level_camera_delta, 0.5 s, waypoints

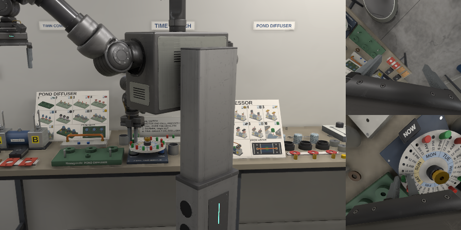R -200 508 1602, 0 100 0, 94 0 -35, 19. L -584 107 1229, 0 100 0, -76 0 -64, 110. Base. Camera 587, 0 23 97, 100 0 0

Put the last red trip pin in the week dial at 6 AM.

R507473510500501500504 L500500500 B500500500
